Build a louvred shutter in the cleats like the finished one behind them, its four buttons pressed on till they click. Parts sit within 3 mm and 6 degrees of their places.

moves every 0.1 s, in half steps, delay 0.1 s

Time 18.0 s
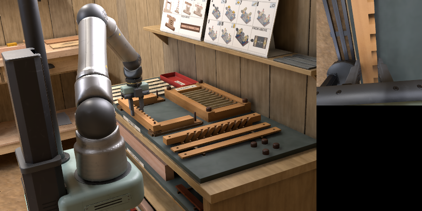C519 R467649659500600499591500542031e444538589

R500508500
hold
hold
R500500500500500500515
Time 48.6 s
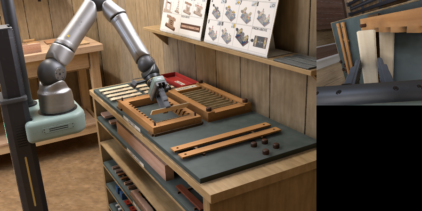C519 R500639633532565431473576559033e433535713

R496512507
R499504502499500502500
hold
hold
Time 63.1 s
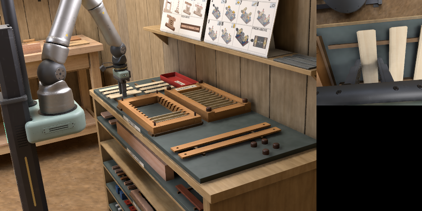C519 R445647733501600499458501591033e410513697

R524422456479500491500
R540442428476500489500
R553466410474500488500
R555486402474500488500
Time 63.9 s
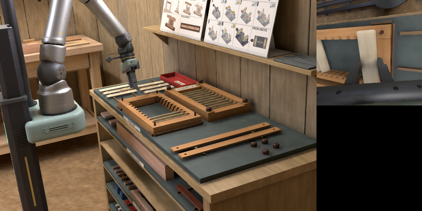C519 R466633697516592465461538584033e405509691

R556500401476500486500e518514519
R556500401476500486500
R558502402476500489500
R557502399476500489500
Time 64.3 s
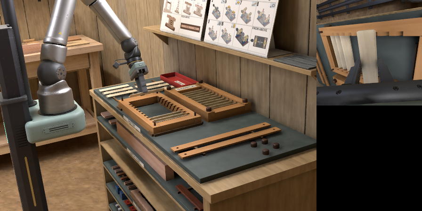C519 R478633674523583449465556575033e410512695

R557504399476500489500
R556506401476500489500
R553514410477500487500
R545528424479498488500
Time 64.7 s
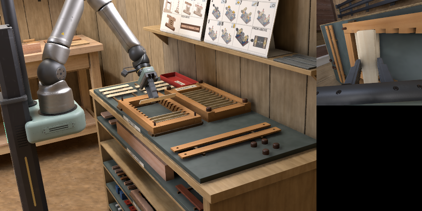C519 R490635653529571436471571564033e420521705

R528534454484498492500
R507534490
R494526508
hold
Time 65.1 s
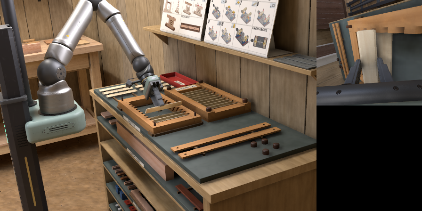C519 R493641648533564431473576559033e425532716

hold
hold
R498508506
R495516511499500502500
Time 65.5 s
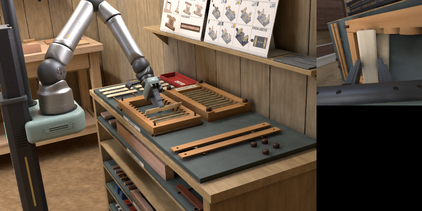C519 R493642649532565431473576559033e425532717

R493522517
R492524519
R491522518
R491520513
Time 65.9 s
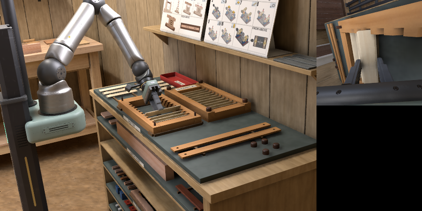C519 R491647652532564431472576558033e426536720

R494512508
hold
hold
hold
R500500500500500500511
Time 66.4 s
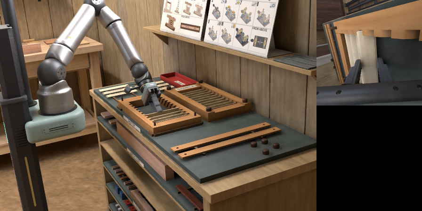C519 R490649653532565431472576558033e426537722

hold
hold
hold
R498498506
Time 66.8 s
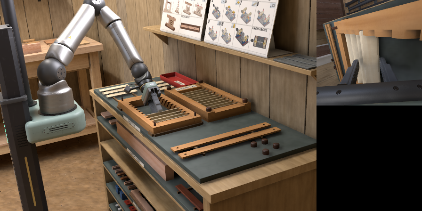C519 R490648653532564431473576558043e425537722

R493488517
R488466533503500502500
R487440549511500505500
R489440567519500508500
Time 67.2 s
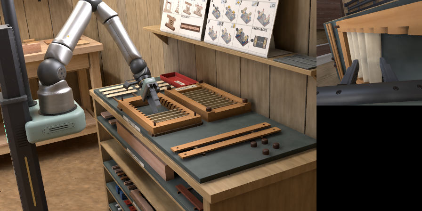C519 R488641661531568433471574561044e420527714

R494458589524500511500
R497478606524500514500
R498492611524500514500
R499500614526500512500
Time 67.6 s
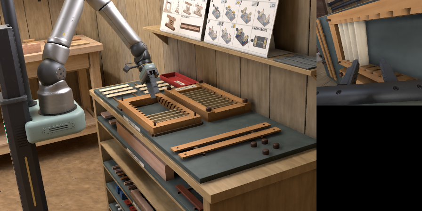C519 R487635683524581447465558573044e416517702

R497502616526500512500
R497502613526500512500
R497502613526502512500
R499502614527502513500
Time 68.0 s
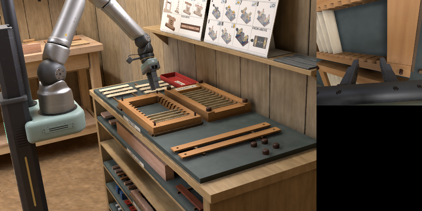C519 R487635708517592464461540583044e419518701

R499502614527500513500
R497508613526500512500
R497516613526500512500
R497526609526500512500
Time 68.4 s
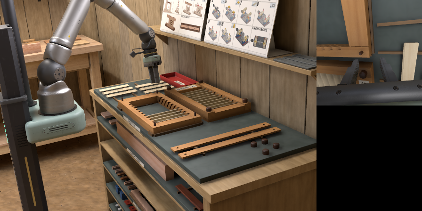C519 R486636734507598483458519589044e424522703

R496534603527500510500
R499536585522500510500
R500528558514500507500
R501518532509500504500
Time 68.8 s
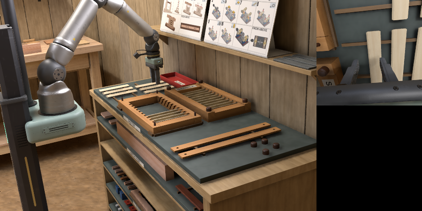C519 R486643752500600498458502591044e431529707

hold
hold
hold
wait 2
R500508500
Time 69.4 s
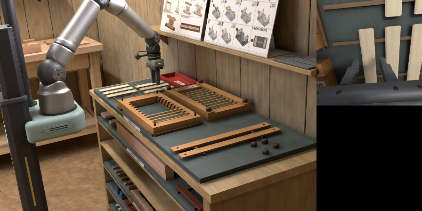C519 R486644754500600500458500591044e432530707

R500518500
R499530497
R499538497
R501532498
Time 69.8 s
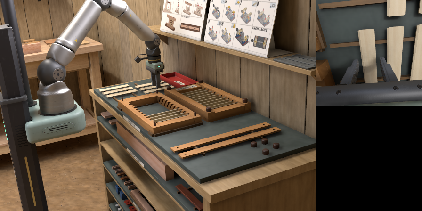C519 R486650753500600500458500591044e434532709

R501522498
hold
R500502500
hold
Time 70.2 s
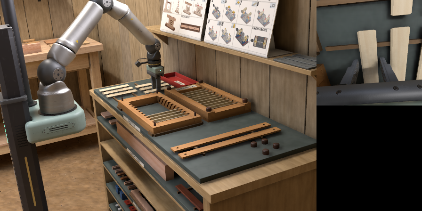C519 R486653753500600500458500591044e435534709

hold
R500500500500500500460
R500500500500500500460
R500500500500500500467
hold
R500492500
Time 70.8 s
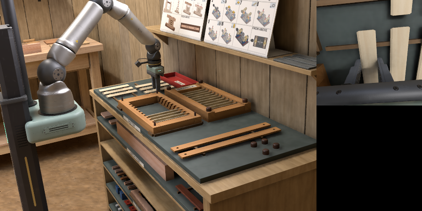C519 R486653753500600500458500591033e435534709

R501476498
R501450491495500497500
R501424477487500494500
R502422451481500492500
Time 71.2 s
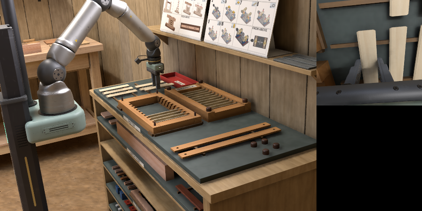C519 R486645752501600497458503591033e430528707

R506440418476500489500
R508466397473500487500
R506486389474500488500
R507498385476500489500
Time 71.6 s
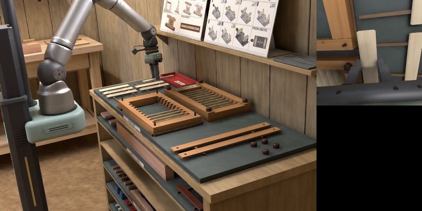C519 R487633733510597480459522588033e422521703

R508500383476500489500
R508500387476500489500
R508500387474500488500
R507500385476502489500
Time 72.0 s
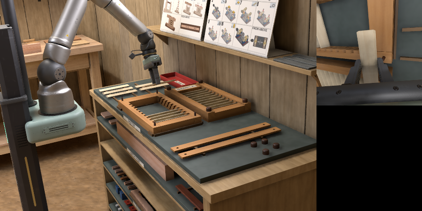C519 R489633707518591463461541582033e419518700

R508500387476500489500
R508500387476500489500
R508500387476500489500
R508502387476500489500
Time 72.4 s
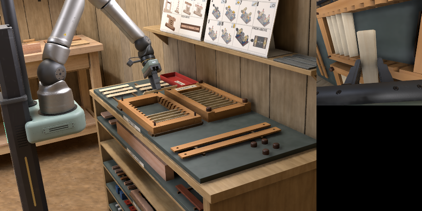C519 R490633682525581447466558574033e418517701

R508506387477500487500e504520534
R505514398479500488500
R501526412478500490500
R497532443483500493500
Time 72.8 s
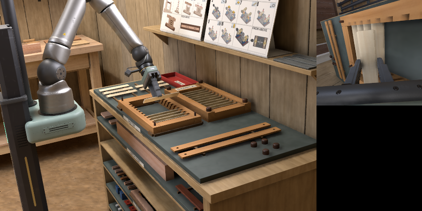C519 R491636658531569434471572563033e421525710

R493532488
R492524509498500499500
R496512509
hold
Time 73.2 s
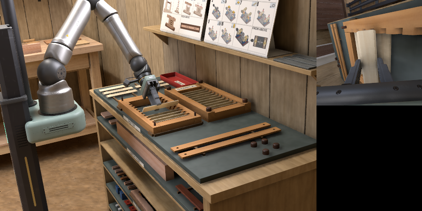C519 R490641655532564430472577558033e422531717

hold
R498506506
R495514511
R492520516498502499500
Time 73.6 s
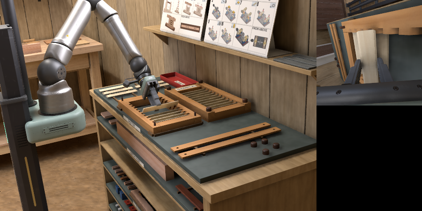C519 R489643655532564431473576558033e422532718

R491522518
R493522517
R493520514
R494512508
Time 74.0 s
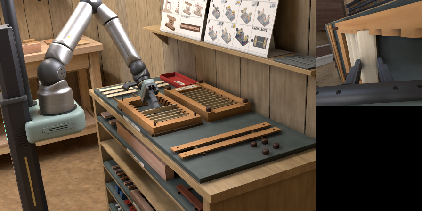C519 R488647659532564430474577558033e422536722

hold
hold
R500500500500500500511
hold
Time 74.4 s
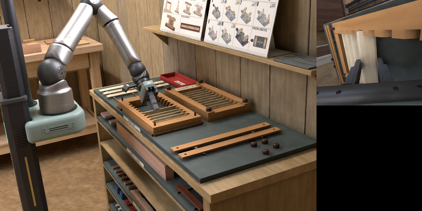C519 R487648660532564430473577558034e422536722

hold
hold
R501498503
R495490511
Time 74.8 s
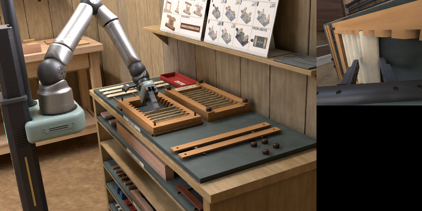C519 R487648660532564430473577558044e422536722

R489478524503500499500
R480454537508500503500
R473438552514500507500
R461448570521500512500
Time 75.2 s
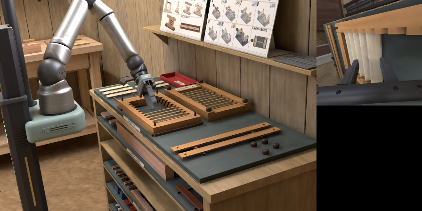C519 R483639668531569434472573563044e415523713

R451468585526500512500
R445486593526500512500
R443498597526500512500
R444502599526500512500
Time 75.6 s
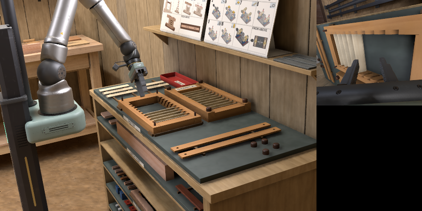C519 R472634689524583449466556575044e407513700

R444502599524500514500
R443502601526500515500
R443502601527500513500
R442502598526500512500
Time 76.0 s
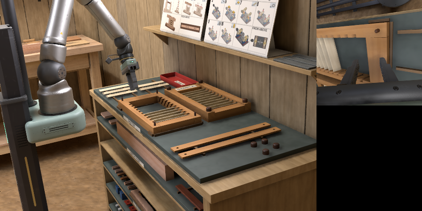C519 R459634711516593466461537584044e403510696

R443506601526500512500
R444512602527500513500
R445520598529500514500
R448532593527500513500
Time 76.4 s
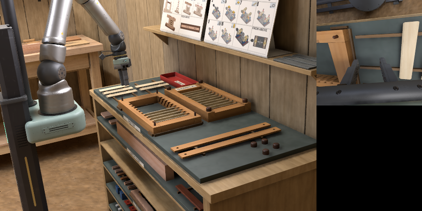C519 R447636733507599486458516589044e403511697

R452538586524500511500
R464534565518500509500
R479524539513500506500
R491512518
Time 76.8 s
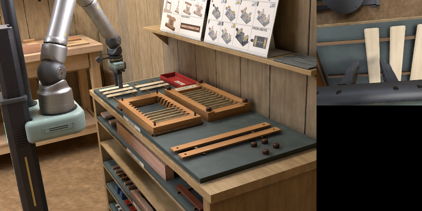C519 R439643747501600499457501590044e406514701

hold
hold
hold
hold
R500510500
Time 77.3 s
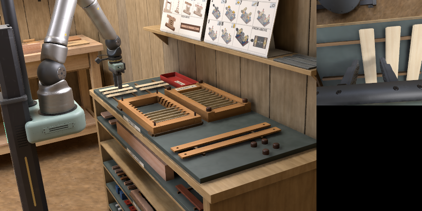C519 R439643748501600500457500590044e406514702

R500518500
R501530498
R501538498502500501500
R501534498
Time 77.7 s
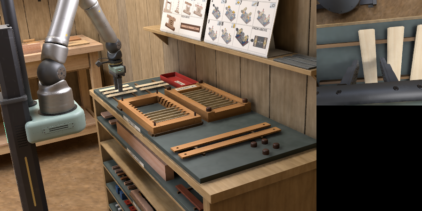C519 R439650748500600500457500590044e409517705

R501522498
R500510500
hold
hold
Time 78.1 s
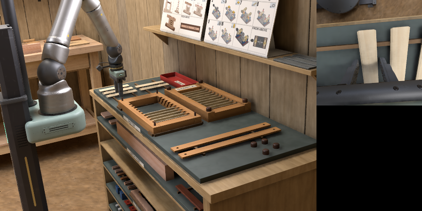C519 R439653747500600501457499590044e410518707

R500500500500502500460
R500500500500502500460
R500500500500500500461
hold
R500498500
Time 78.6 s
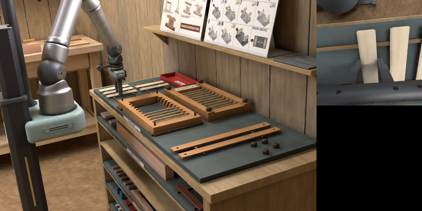C519 R439653747500600501458499591033e410518707

R500484500
R502464497498500499500
R507438486491500496500
R517420471484500492500
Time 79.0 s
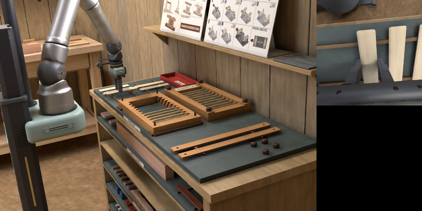C519 R439645746501600498458503591033e406514703

R533428443478500490500
R548452417474500488500
R556478405474500488500
R556494401474500488500
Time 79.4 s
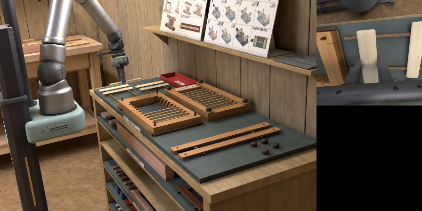C519 R449633730509598481459522589033e401510696

R557500399474500488500
R556502398476500489500
R557502399476500489500
R556502401476500489500
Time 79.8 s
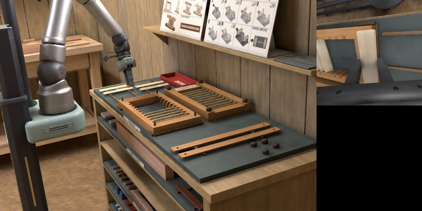C519 R461633707517591463462541583033e404510695

R556502401477500487500e511510519
R556502401477500487500e513514523
R558500402476500489500
R557502399476500489500
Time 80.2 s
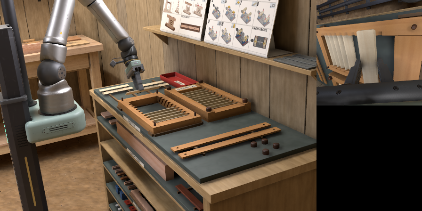C519 R473633685524582448466557574033e407513699

R556504401476498489500
R554508404476498489500
R548520417477500487500
R538532436481500490500
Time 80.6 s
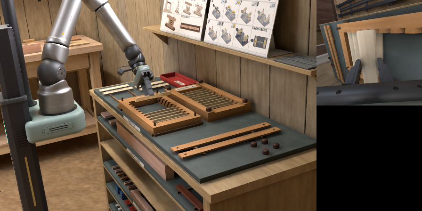C519 R485635664530569434471572563033e415521708

R519534474489500495500
R501530503497500498500
R495518511
R497508505
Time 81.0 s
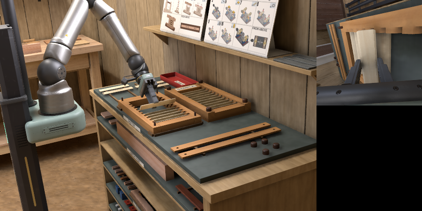C519 R487641661532565431473576559033e419529717

hold
hold
R497506505
R495514511
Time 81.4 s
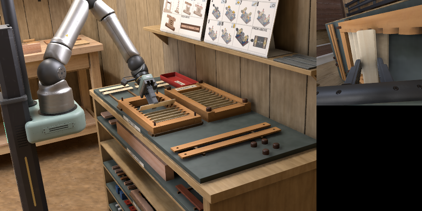C519 R486642662532565431473576559033e419529717

R493520514
R492522516
R491522518
R493520514
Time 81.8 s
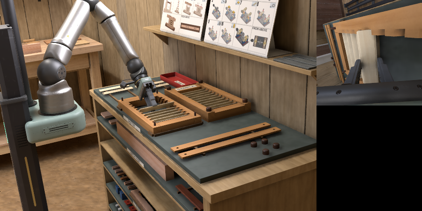C519 R484647665532565431473576559033e419533721

R497512508
hold
R500500500
hold
R500500500500500500511
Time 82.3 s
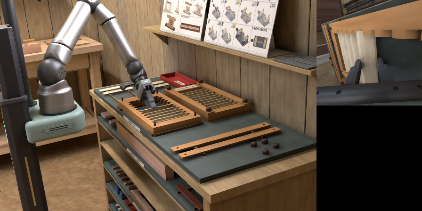C519 R484648666532565431473576559033e419534722

hold
hold
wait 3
R499498502
R495490511
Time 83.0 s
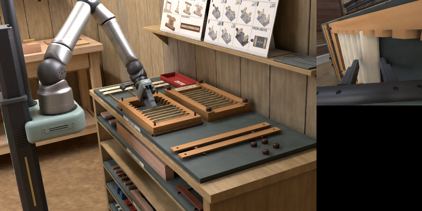C519 R484648667532565431473576559044e419533722

R489476524
R488454540508500503500
R488438557514500507500
R491448578521500509500
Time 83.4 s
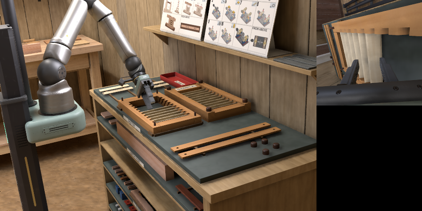C519 R482641674531568434472573562044e413523712

R496470600526500512500
R496488610526500515500
R497496613524500514500
R497502616526500512500
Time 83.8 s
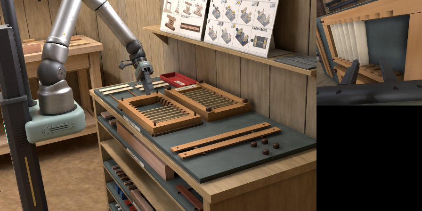C519 R481634696524582448465558574044e412518705

R497502613526500512500
R497502613526500512500
R497502613526500512500
R497502613526500512500
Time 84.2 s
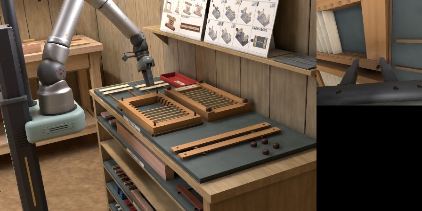C519 R480635721517592464461539583044e416519706

R496504615526500512500
R497512613526500512500
R498520611526500512500
R497530606526500512500
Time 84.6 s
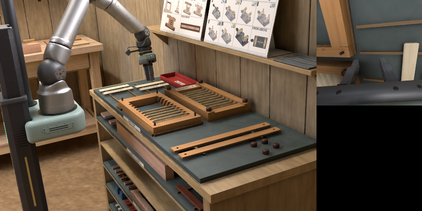C519 R480636747508598483458519589044e422525710

R496536596524500511500
R500532569519500508500
R500524543513500506500
R501512520
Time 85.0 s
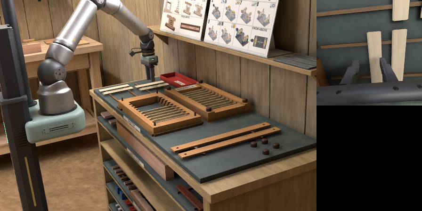C519 R480643765500600498458502591044e429532713

R500504507503500499500
hold
hold
hold
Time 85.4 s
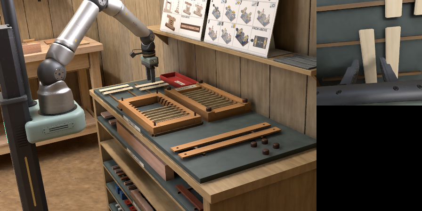C519 R480644767500600500458500591044e429532713

hold
R501508498
R501518498
R501532498
R500538500
